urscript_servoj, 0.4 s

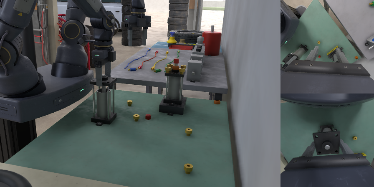R joints -32 38 20 116 -34 49 68, 294 40 167, 0 0 -100, -14 99 0, 79. L joints 17 -6 7 118 -21 65 -41, 313 317 273, 0 0 -100, 63 77 0, 60. Torso joints 538. Base. Camera 814 -864 473, -36 88 -33, 92 38 3
servoj([-0.5509, 0.6650, 0.3451, 2.0306, -0.5998, 0.8489, 1.1948]) # right
rq_move(71) # right
servoj([0.2960, -0.0991, 0.1178, 2.0674, -0.3693, 1.1328, -0.7143]) # left
rq_move(117) # left
set_torso([0.538])
set_base([0.000, 0.000, 0.0000])

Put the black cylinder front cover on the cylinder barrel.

servoj([-0.5634, 0.7190, 0.3068, 2.0473, -0.6425, 0.7804, 1.2265]) # right
rq_move(94) # right
